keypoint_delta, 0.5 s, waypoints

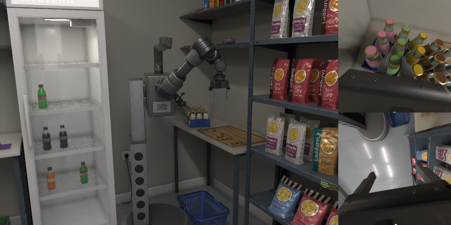R 311 296 1873, -1 100 0, 91 1 42, 110. L 188 547 2961, 75 61 26, 33 0 -94, 29. Base. Camera 1499, 0 20 98, 100 2 0

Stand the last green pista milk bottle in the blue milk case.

R500500500 L500500500508501479493500522 B500500500
